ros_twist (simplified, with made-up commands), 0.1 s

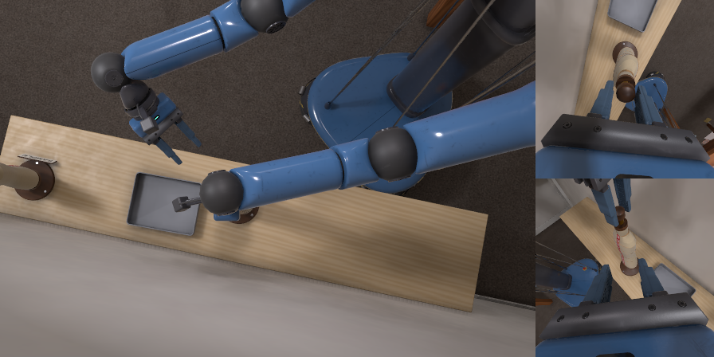R 652 -190 344, -6 76 -65, 100 8 0, 45. L 641 -46 332, 0 0 -100, -62 -79 0, 37. Base. Camera 608 40 1389, -5 -7 -100, -78 62 0

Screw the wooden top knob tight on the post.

right_twist: {linear: {x: 0.000, y: 0.000, z: 0.000}, angular: {x: 0.00, y: 0.00, z: 0.00}}
right_gripper: {position: 0.045}
left_twist: {linear: {x: 0.006, y: -0.006, z: -0.001}, angular: {x: 0.00, y: 0.01, z: -1.74}}
left_gripper: {position: 0.000}
cmd_vel: {linear: {x: 0.000, y: 0.000}, angular: {z: 0.00}}
